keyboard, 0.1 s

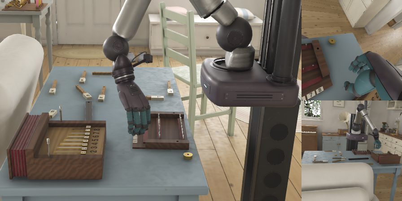R -29 558 1222, -8 99 13, 60 15 -79, 32, tips 15 24 124, 20 70 125, 4 72 125, -13 72 122, -28 74 109. Base. Camera 1431, 1 36 93, 100 -2 0

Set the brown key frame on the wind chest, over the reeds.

> d14 f4 w7 e5 z2
